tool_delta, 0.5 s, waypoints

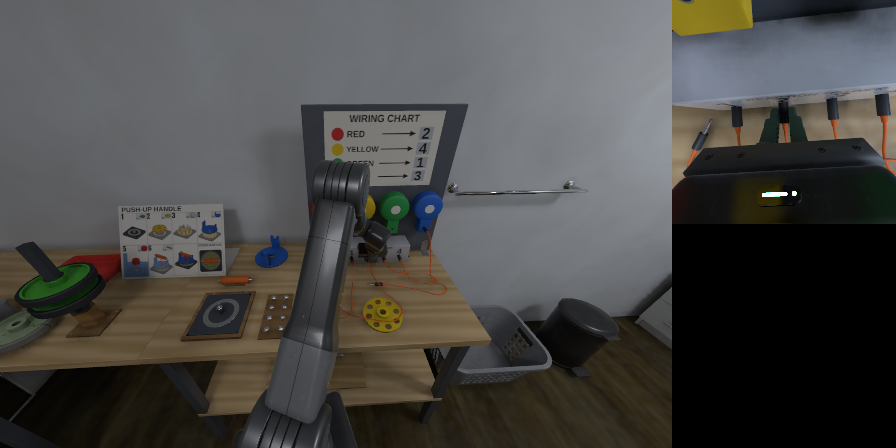R 139 634 744, -2 87 50, 100 0 5, 13. Base. Camera 1484, 0 53 85, 100 0 0

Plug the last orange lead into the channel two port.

R501500500500500500519 B500500500
